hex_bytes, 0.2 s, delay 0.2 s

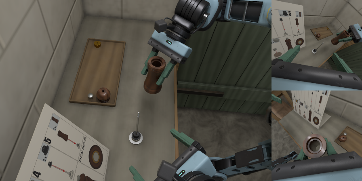R 74 519 439, -44 74 -50, -75 0 66, 46. L 67 486 193, -41 56 72, 74 -25 62, 110. Base. Camera 766, 4 80 59, 100 -5 0

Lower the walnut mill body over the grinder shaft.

8077CA809800800800BA8800800800800800800000800800800
